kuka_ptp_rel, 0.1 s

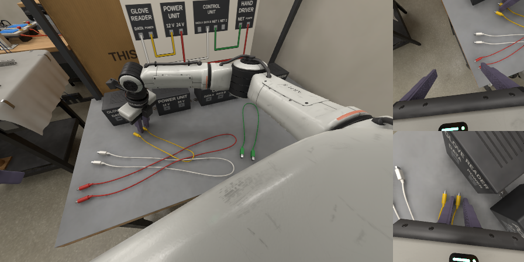R joints 81 15 -86 77 74 -76 30, 566 -7 15, 22 15 -96, 55 -83 0, 26. L joints 96 75 -77 116 96 -92 17, 434 326 172, 24 -11 -97, -42 -91 0, 128. Torso joints 272. Base. Head -29 52. Camera 135 -36 454, 54 -29 -79, -48 -88 0

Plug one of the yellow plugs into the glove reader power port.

R: GRIP(0.0)
